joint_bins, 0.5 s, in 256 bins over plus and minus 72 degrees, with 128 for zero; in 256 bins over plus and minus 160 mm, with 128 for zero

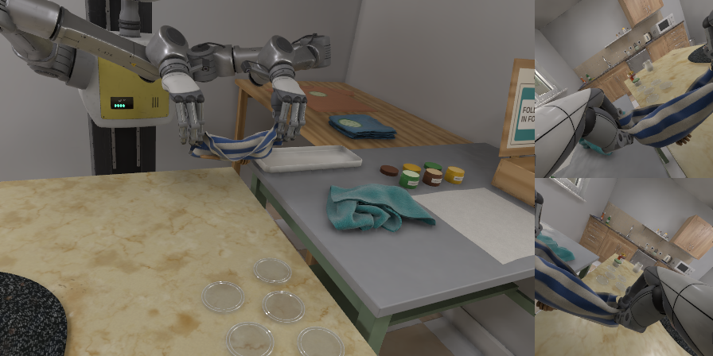R joints 112 45 -94 123 54 -81 117, 634 14 921, 29 5 -95, 95 -10 29, 0, tips 16 38 135, 24 53 135, 7 55 136, -11 51 131. L joints 85 81 -75 129 50 -58 79, 656 227 922, 29 -12 -95, -95 10 -30, 0, tips 17 -40 135, 27 -54 136, 6 -53 135, -11 -51 131. Torso joints 465. Base. Camera 1417 -284 1245, -76 48 -44, 48 87 13

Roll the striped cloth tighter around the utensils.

118 146 124 132 123 140 118 0 128 128 128 128 128 128 128 128 128 128 128 128 131 105 124 120 126 116 136 0 128 128 128 128 128 128 128 128 128 128 128 128 127 128 128 128
